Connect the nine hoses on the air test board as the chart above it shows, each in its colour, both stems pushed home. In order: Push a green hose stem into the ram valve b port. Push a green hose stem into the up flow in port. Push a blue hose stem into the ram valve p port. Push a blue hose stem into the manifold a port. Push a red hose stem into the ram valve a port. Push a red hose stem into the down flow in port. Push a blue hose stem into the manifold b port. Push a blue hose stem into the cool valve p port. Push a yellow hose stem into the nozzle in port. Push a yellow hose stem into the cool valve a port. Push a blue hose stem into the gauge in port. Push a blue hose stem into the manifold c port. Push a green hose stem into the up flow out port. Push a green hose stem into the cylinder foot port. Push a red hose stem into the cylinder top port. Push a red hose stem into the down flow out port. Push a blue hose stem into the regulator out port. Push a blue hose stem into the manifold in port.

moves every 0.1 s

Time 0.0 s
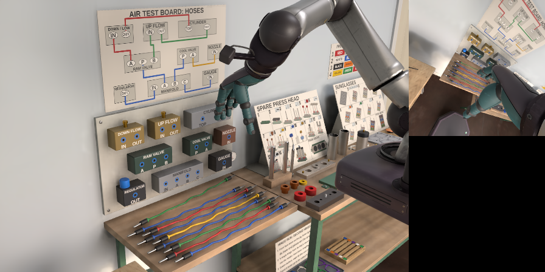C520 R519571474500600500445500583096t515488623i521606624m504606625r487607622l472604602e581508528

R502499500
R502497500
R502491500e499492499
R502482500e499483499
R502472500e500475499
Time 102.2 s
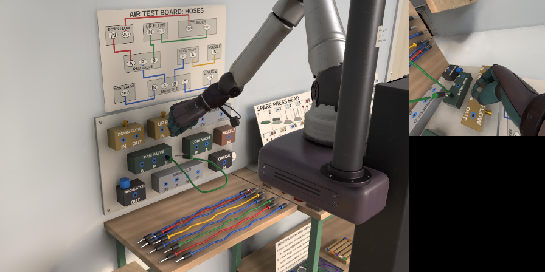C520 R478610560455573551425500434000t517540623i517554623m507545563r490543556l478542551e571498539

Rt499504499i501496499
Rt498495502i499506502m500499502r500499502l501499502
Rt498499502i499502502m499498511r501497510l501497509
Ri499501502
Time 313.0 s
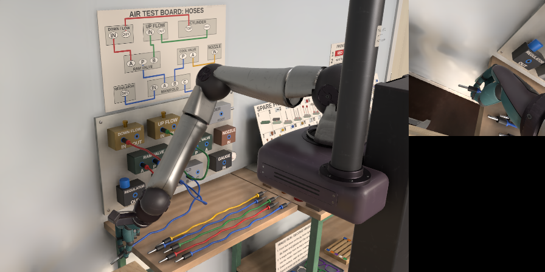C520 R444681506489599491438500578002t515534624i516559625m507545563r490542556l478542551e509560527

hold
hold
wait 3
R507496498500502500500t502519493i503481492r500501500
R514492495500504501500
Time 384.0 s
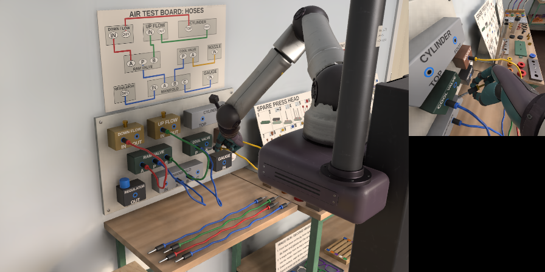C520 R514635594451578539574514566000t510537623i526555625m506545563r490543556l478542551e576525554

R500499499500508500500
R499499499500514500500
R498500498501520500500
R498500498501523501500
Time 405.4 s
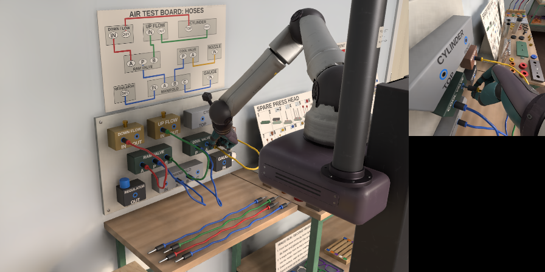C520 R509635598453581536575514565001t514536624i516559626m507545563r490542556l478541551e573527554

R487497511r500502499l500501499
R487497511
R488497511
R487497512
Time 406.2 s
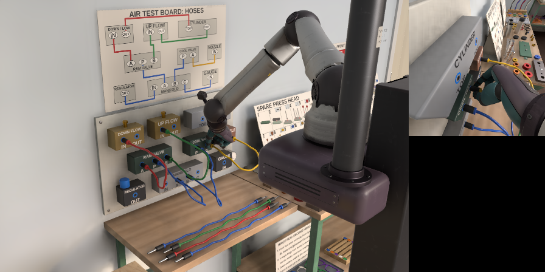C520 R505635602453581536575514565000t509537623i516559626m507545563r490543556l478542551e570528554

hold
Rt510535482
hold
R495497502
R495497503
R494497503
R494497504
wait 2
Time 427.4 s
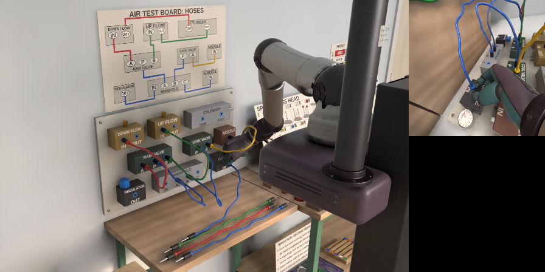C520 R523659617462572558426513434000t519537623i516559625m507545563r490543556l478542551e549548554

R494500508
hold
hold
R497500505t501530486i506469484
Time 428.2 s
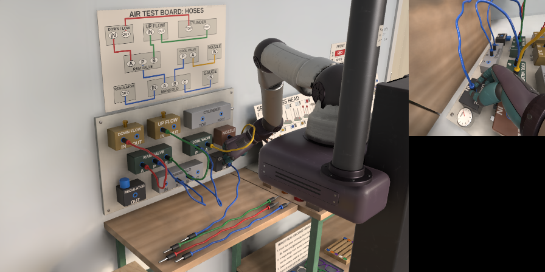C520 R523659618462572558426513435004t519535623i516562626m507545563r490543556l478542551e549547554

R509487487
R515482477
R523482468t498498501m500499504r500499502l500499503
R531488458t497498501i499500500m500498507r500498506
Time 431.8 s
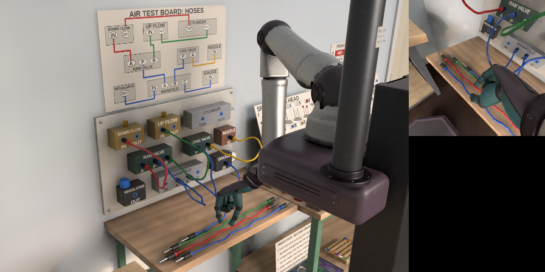C520 R517669528485593467412502547010t515529624i515564626m506544574r490540566l478540559e552535553

R478509485486521511500
R476510488487521512500
R473511492487520512500
R464512500489518512500
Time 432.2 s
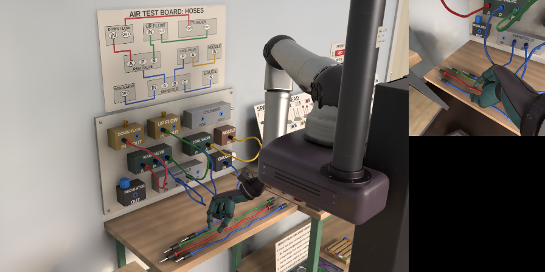C520 R509672525466585459424501565010t515529624i515564626m506544574r490540566l478540559e557545556

R457513509491516510500
R456511515494511507500
R461508517
R474504513
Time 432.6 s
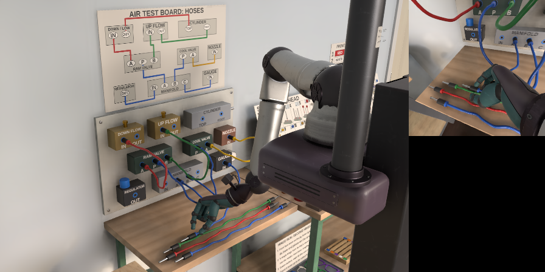C520 R496675529455579458432500573010t515529624i515564626m506544574r490540566l478540559e557554556

Rm500500501
hold
R499500501
hold
hold
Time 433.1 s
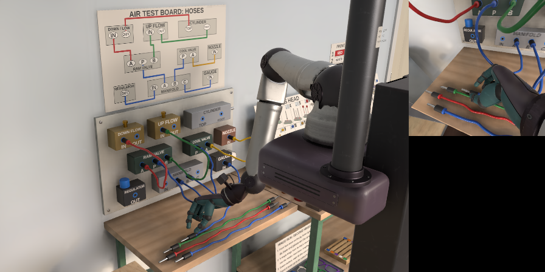C520 R493676530454579458432500574010t515529624i515564626m506544574r490540566l478540559e555555556

R500503501500503500500t500501500i500498500
R500507502500505500500i500499500
R500511502
R499512502
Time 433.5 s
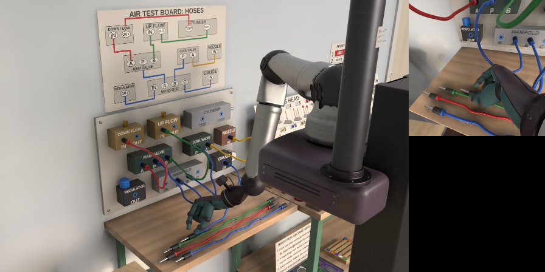C520 R493677531453579460435500576008t515530624i515563626m506544574r490540566l478540559e555557556

R498511504
R496508506
R494505508
R493504509
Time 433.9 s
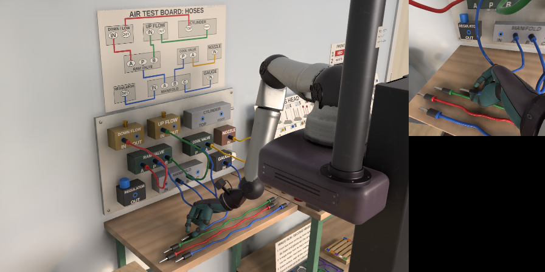C520 R492680532453579460436500577008t515530624i515563626m506544574r490540566l478540559e555559555

R495503506
R498503503
Rm500499500
hold
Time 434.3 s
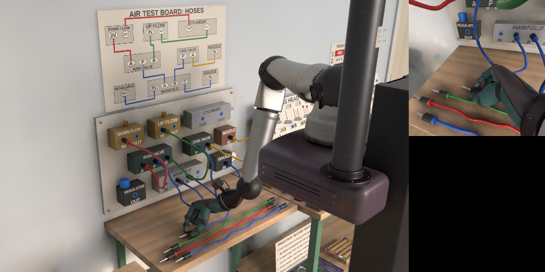C520 R490681534453579460436500577008t515530624i515563626m506544575r490540566l478540559e554560555

hold
R502499501
R504498502
R505499503t499500500m500501500
R505500503
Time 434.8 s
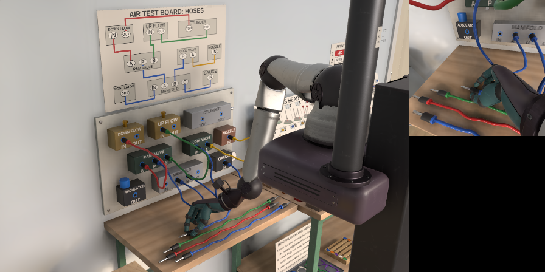C520 R491681534453579460436500577008t515530624i515563626m506543574r490540566l478540559e555560555

hold
hold
R502500500
hold
hold
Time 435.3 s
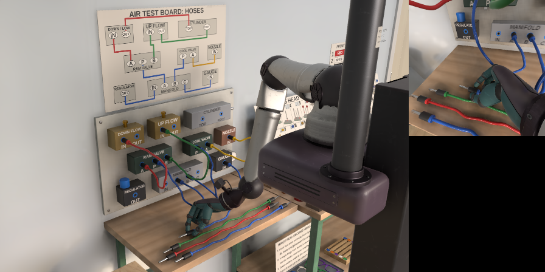C520 R492682535453579460436500577008t516530624i515563626m506544574r490540566l478540559e556560555

Rt499504500i500495500
hold
Rt499505500i500494500
Rt499502500i500495500
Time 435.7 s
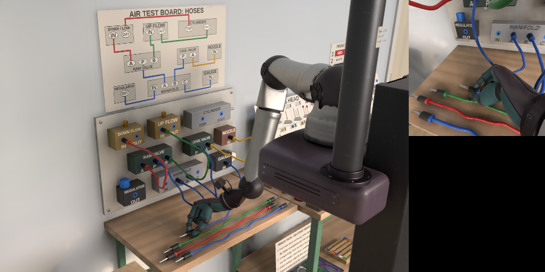C520 R492681535453579460436500577004t516532625i515560626m506544574r490540566l478540559e556560555

Rt500508498i502491497m500500499
Rt501516495i503484494m500500497r500500497l501500498
Rt501522492i504479491
Ri503480492m500500497r500500497l501500497
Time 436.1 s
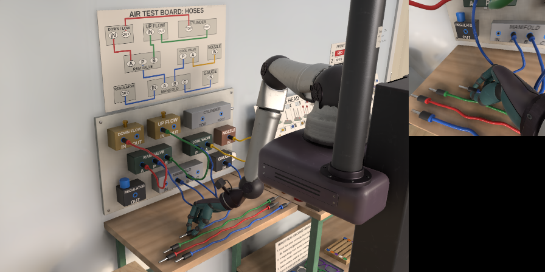C520 R492682535453579460436500577002t516534625i518557626m506544572r490540563l479540557e556560555

Rm500500497r500500497
Rm500500497l500500498
Rm500500497r500500497l500500498
hold
Rm500500497r500501497l500501498
hold
Rm500500497r500501498l500501498
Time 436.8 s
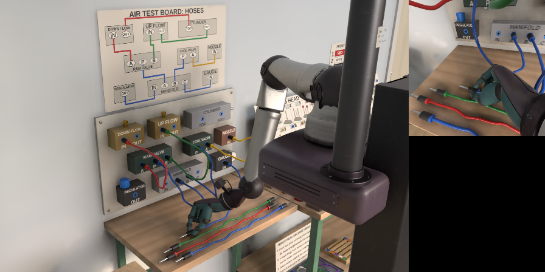C520 R492681535453579460436500577002t516534624i516557626m506544566r490541559l479540554e556560555

R500499500
R500496500m500501498r500501498l500501498
R501494498
R504492495t501515496i502485495m500501498
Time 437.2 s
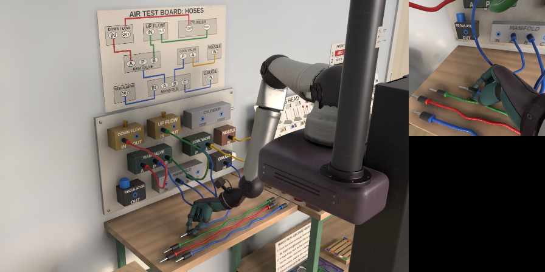C520 R492681535453579460436500577002t515534624i516557626m507545564r490542556l478542551e556559556

R508492492t501510497i502490497r499501499
R512495489
R513497488
R512499488
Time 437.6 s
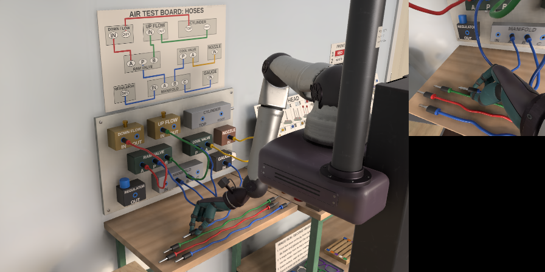C520 R495679532453579460436500577003t515533625i517558626m507545562r490543556l478542551e557558556

R510499490
hold
hold
hold
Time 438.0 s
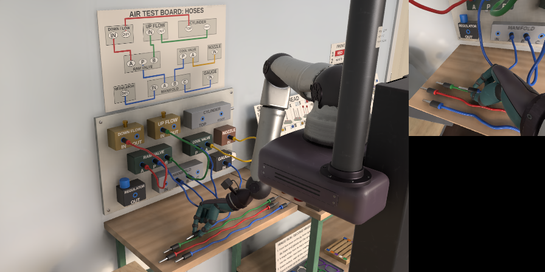C520 R497679530453579460436500577003t514533625i517558626m507545562r490543556l478542551e558558556

hold
hold
R500500500
R500501500
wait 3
Rm500500501r500501500
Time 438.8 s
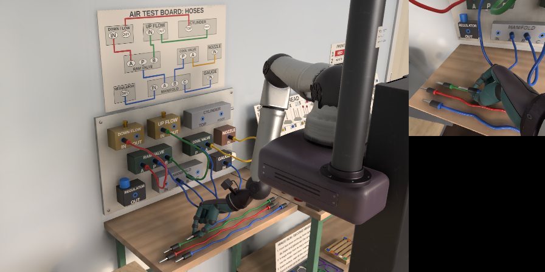C520 R497679530453579460436500576003t514533625i517558626m507545562r490543556l478542551e557559556

Rt501508498i500493497m500500502r500499502l500499501
Rt501502499i500499499m500499504r500499504l501499503
R501500499t501498500i499504500m500499510r500498508l501497506
Rm500499506r500499505l501498507
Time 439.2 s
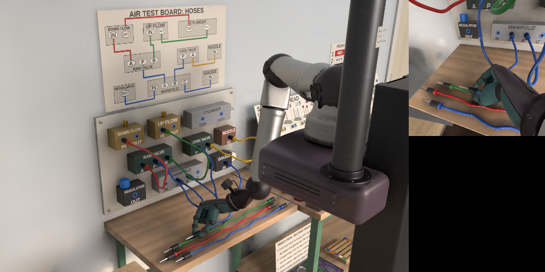C520 R497679530453579460436500577004t515533624i516559626m507544565r490542558l478541553e557559556

Ri499503499m500500505
Rt500499500m499500505r500500502
Ri500501500l500500501
Rm499500505r500500502
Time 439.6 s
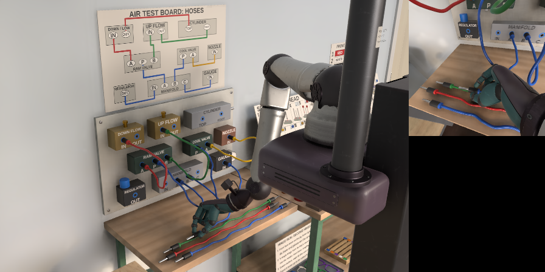C520 R497680530453579460436500577007t515531624i515562625m506543575r490541564l479539559e557559556

R500500500r500500502
R500501500i500499500
R500502500
R501502499
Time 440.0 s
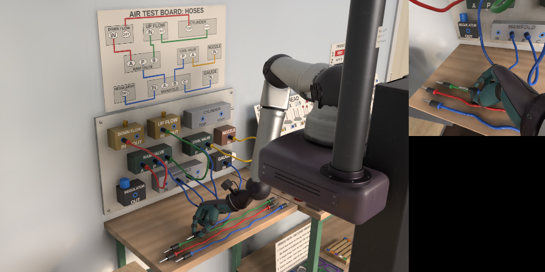C520 R497680530453579460436500577007t515531624i516562626m506544577r490541566l478539559e557559556

R501502499m501500500
Rm501500499
hold
Rm500500499
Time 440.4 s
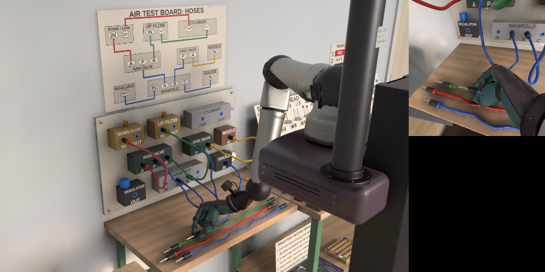C520 R497681530453579460436500577007t515531624i516562626m507544576r490541566l478539559e557560556

Rm500500498
hold
Rt500505500i501494500
hold
Rt500505500i501494500
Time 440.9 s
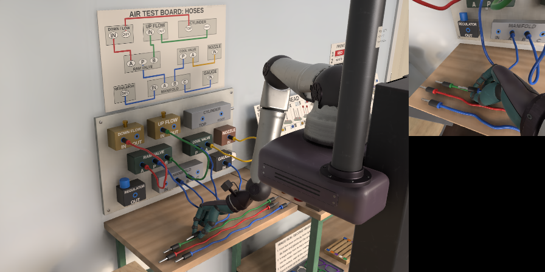C520 R497681530453579460436500577004t515533625i516559626m507544575r490541566l478539559e557560556

Rt500507498i500493498m500500499
Rt501515496i502485495m500500497r500500498l501501498
Rt502522492i504479491r500500497
Rt502522492i504478491m500500497l501501497
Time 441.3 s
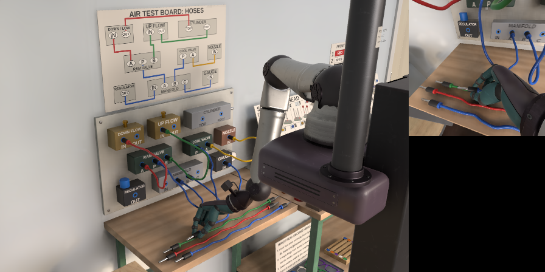C520 R497681530453579460436500577001t515534625i521558626m507544572r490541564l479540557e557560556

Rm500500497r500500497
Rm500500497r500500497l500500498
Ri495481492m500500497l500500498
Rm500500497r500500497l500500498
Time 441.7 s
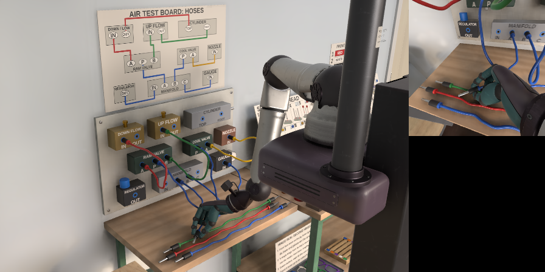C520 R497681530453579460436500577000t509536624i519557626m507544568r490541561l479540555e557560556

hold
Rm500500497r500501497l500501498
hold
Ri504479491m500500497r500501498l500501498
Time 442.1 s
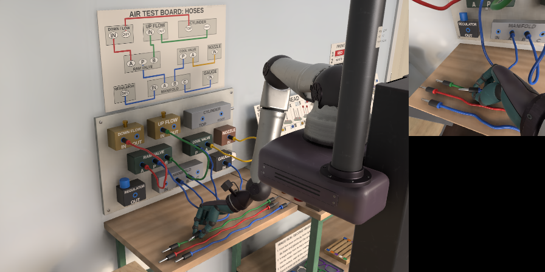C520 R497681530453579460436500577001t511535624i516558626m507544565r490541558l478541553e557560556

hold
R503497499
R506494498500501500500m500501499r500501499l500501499
R516489498
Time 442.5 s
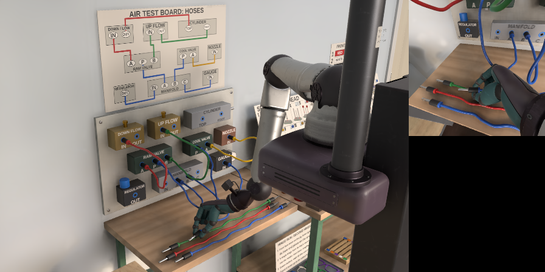C520 R498680530453579460436500577001t511535624i517558626m507544563r490542557l478542551e558559556

R527485500500502500500
R540481505500503500500
R550480512499506499500
R554480519499509498500
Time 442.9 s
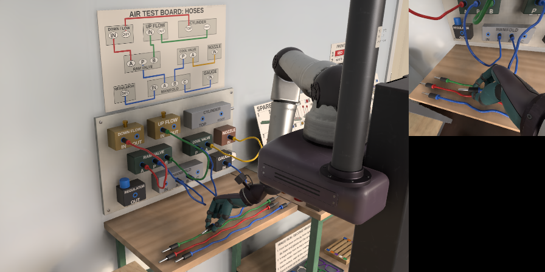C520 R509674532452579462439501579001t512535624i517558626m507545563r490542556l478542551e564554557

R553481525498512498500
R548483528497515497500
R543485530496519497500
R537487530496522496500
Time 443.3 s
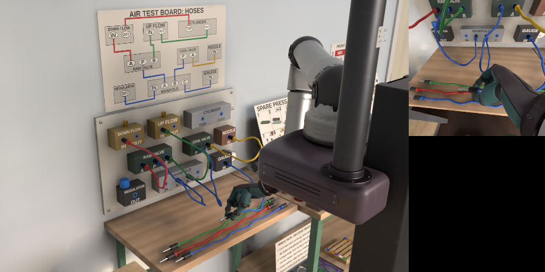C520 R524669541448579468453505588001t512535624i517558626m507545563r490542556l478542551e575546558

R532488529496524496500
R526490528496525496500
R521491526495525496500
R514492524495525497500
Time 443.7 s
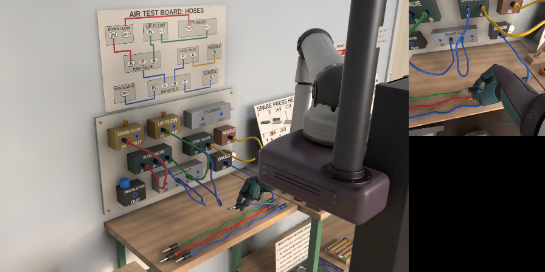C520 R532666551445580478478511597001t512535624i517558626m507545563r490542556l478542551e581541557

R508493523494525497500
R504494521494525498500
R501494521494525498500
R500495521494526498500
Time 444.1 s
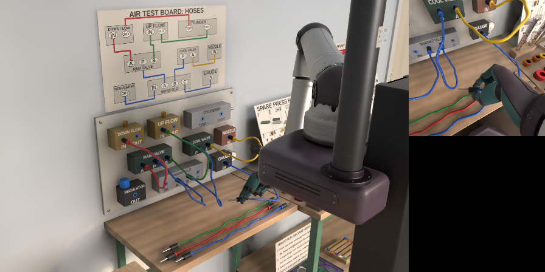C520 R533665558442581488504518598001t512535624i517558626m507545563r490542556l478542551e580537556

R498495521495526498500
R494496521495526498500
R490496520494525499500
R485497519494525500500
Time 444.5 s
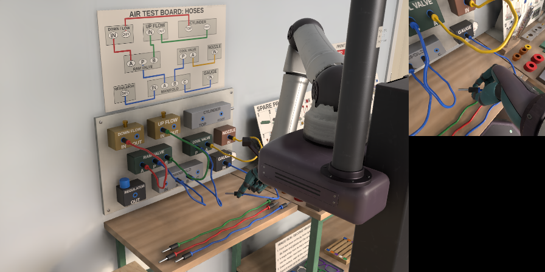C520 R531664565441581499531523592001t512535624i517558626m507545563r490542556l478542551e574534556

R482497519494525500500
R479497518494525500500
R478497519494525500500
R474496521494524501500
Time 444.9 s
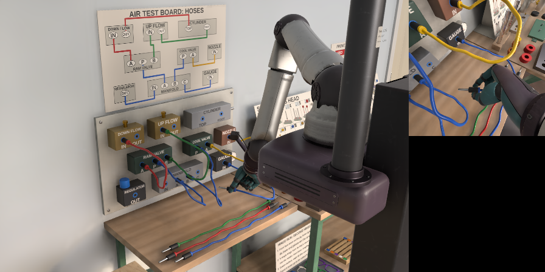C520 R525663572442581509554529579001t512535624i517558626m507545563r490542556l478542551e564531554

R470494523495522501500
R465493526496518501500
R461492528497514501500
R463492528498510501500
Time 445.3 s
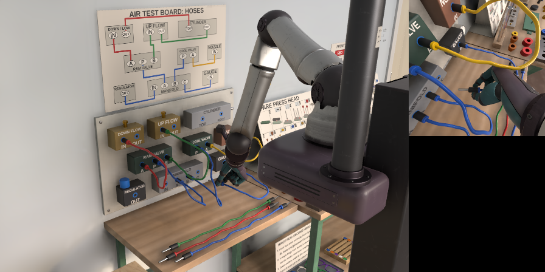C520 R514661580444581517567533566001t512535624i517558626m507545563r490542556l478542551e551528551

R468493525498507501500
R477496519
R485497513
hold
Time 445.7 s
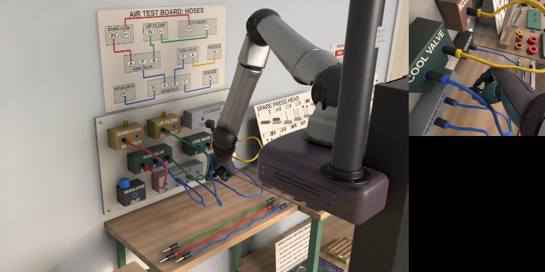C520 R507660586444581518570534562001t512535624i517558626m507545563r490542556l478542551e543527548

R498499503
hold
hold
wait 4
R500499500501504500500
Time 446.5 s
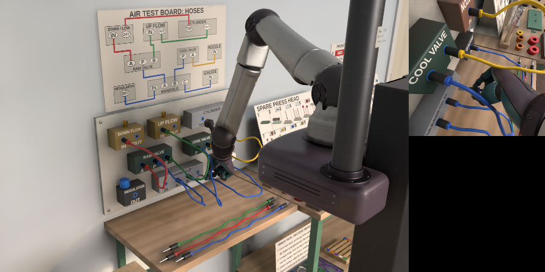C520 R506660587444581518570534562001t512535624i517558626m507545563r490542556l478542551e543527547

R500500500501508500500
R498500500501514500500
R497500500500519501500
R497500500500519501500
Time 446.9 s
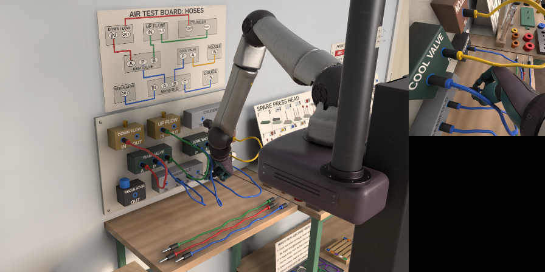C520 R505660587447581525577534554001t512535624i517558626m507545563r490542556l478542551e540528546

R498500500500517500500
R499500500500511500500
hold
hold
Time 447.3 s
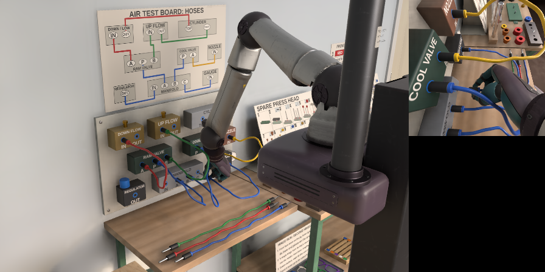C520 R505660588450581533584534543001t512535624i517558626m507545563r490542556l478542551e537529546

hold
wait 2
R500499500
R499499502
R497499504
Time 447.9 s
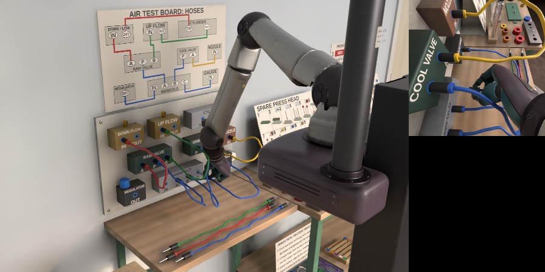C520 R505660588451581533584534542001t512535624i517558626m507545563r490542556l478542551e537529545

R495499506
R495499506
R495499505
hold
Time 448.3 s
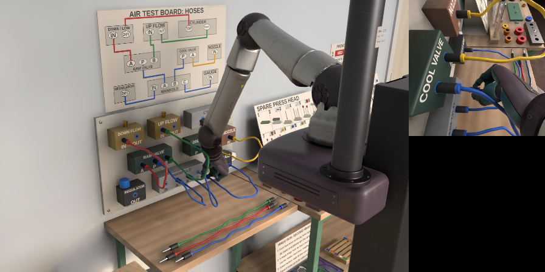C520 R503660590451581533584534542001t512535624i517558626m507545563r490542556l478542551e537529546

hold
hold
R501500500
hold
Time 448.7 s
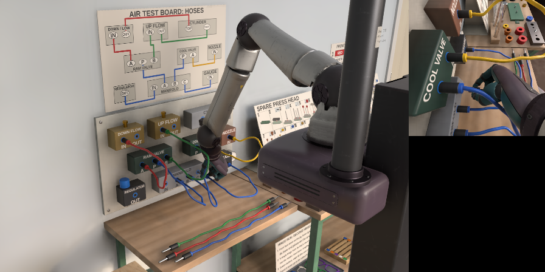C520 R502660590451580533584534542001t512535624i517558626m507545563r490542556l478542551e536530546

hold
R501499500
hold
hold
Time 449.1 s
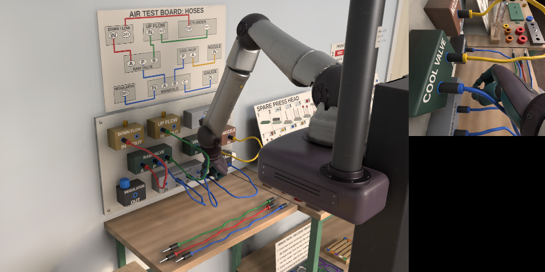C520 R502660590451580533584534542001t512535624i517558626m507545563r490542556l478542551e536530546

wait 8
R500499500t505525491i503475489
R499499501t507535484i505465481
R497499503t508537482i506463479
R495499505
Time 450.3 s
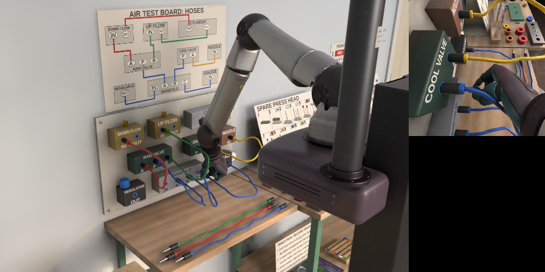C520 R502660591451580533584534542001t511536624i517557626m507545563r490542556l478542551e536530546

R494499507
R493499507
R494499506
hold
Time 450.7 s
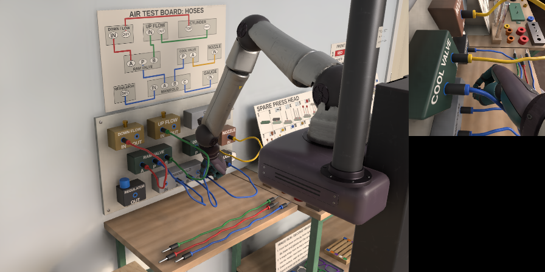C520 R501660592451581533584534541000t509536624i516558626m507545563r490542556l478542551e536531546

R495498504
hold
hold
R495498504501500500500
hold
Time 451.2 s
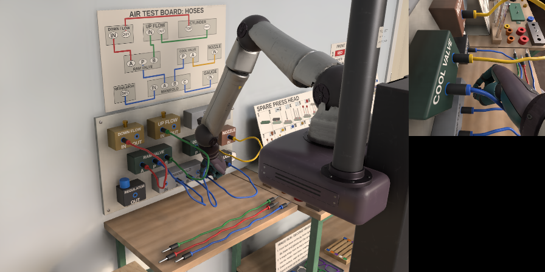C520 R501660592451581533585534541000t508537623i516558626m507545563r490542556l478542551e536531546

hold
R495497503
hold
R495498503
